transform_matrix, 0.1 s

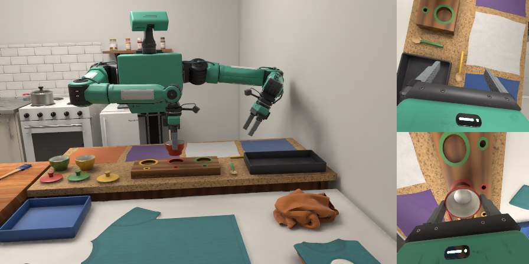R 558 77 109, 1 -1 -100, 100 -9 1, 83. L 492 407 130, -4 -50 -86, -100 10 -1, 110. Base. Camera 1919 -21 503, -96 14 -25, 15 99 -3
right matrix: 0.092 0.996 0.011 0.558 0.996 -0.092 -0.007 0.077 -0.006 0.012 -1.000 0.109; gripper: 0.083
left matrix: -0.087 -0.995 -0.042 0.492 -0.859 0.096 -0.503 0.407 0.505 -0.008 -0.863 0.130; gripper: 0.110
base: 0.000 0.000 0.000

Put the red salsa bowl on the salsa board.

right matrix: 0.093 0.996 0.011 0.558 0.996 -0.092 -0.007 0.077 -0.006 0.012 -1.000 0.105; gripper: 0.078
left matrix: -0.087 -0.995 -0.042 0.492 -0.859 0.096 -0.504 0.407 0.505 -0.008 -0.863 0.130
